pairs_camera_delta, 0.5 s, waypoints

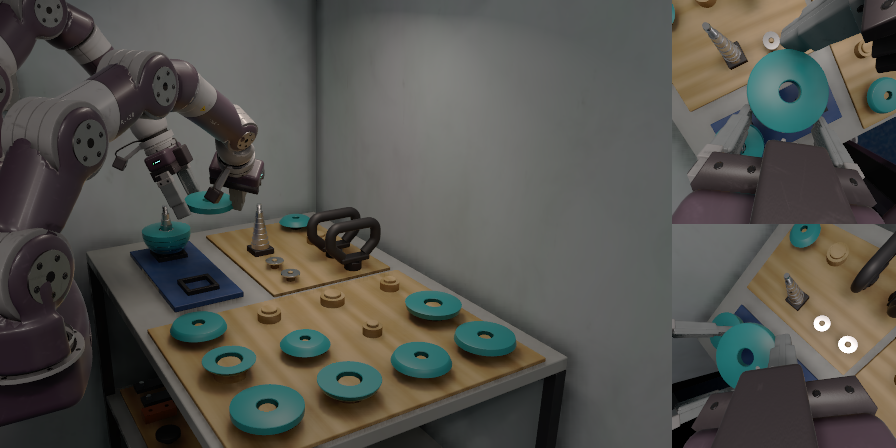R -197 -45 1351, -9 54 83, 97 23 -4, 0. L -297 -40 1360, 40 88 26, -10 33 -94, 87. Base. Camera 579, 1 -94 -33

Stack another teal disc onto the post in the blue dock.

R: position x=-100 y=-35 z=+73 rotation rx=+0.3 ry=-6.4 rz=-0.9 | L: position x=-90 y=-30 z=+63 rotation rx=+0.4 ry=-5.0 rz=-2.1 grip=-3 | base forward=+0 left=+0 turn_left=+0.0
